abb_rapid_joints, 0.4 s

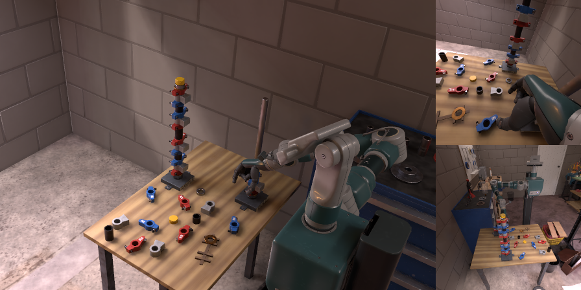R joints 59 100 -80 119 69 -27 57, 447 -368 167, 14 39 -91, 95 -31 1, 42, tips 15 8 125, 14 85 126, 6 44 74, -10 40 66, -22 39 59. Torso joints 648. Base. Camera -161 820 1248, 43 -71 -57, -83 -56 6
MoveAbsJ [58.9,100.1,-79.8,118.6,69.2,-26.9,57.4], vmax, fine, tool0;
g_MoveTo 41.5;
Set_thumb [14.8,7.8,124.8];
Set_index [14.5,85.1,125.8];
Set_middle [6.0,43.6,74.0];
Set_ring [-9.7,39.9,65.6];
Set_little [-21.5,39.3,59.3];
Set_torso [648.2];
Set_base [0.0,0.0,0.0];

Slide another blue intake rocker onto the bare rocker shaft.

MoveAbsJ [55.9,95.3,-79.7,112.2,89.4,-24.0,26.4], vmax, fine, tool0;
g_MoveTo 36.4;
Set_thumb [15.0,10.9,124.8];
Set_index [15.2,80.7,125.8];
Set_middle [6.0,43.7,74.1];
Set_ring [-9.7,39.9,65.7];
Set_little [-21.0,39.6,58.5];
Set_base [0.0,-0.1,0.0];
